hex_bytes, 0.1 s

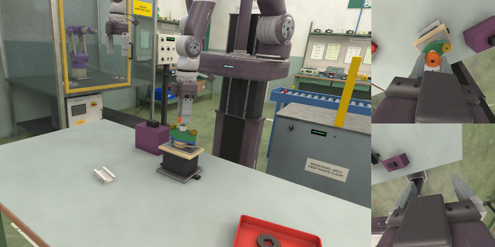R -290 68 1116, -1 100 1, -77 -1 63, 94. L 10 239 781, 0 100 -1, -27 1 96, 39. Base. Camera 438, 2 31 95, 100 -7 0

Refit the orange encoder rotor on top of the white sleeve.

8008008008008008000007FF7F7820800800800B39800800800
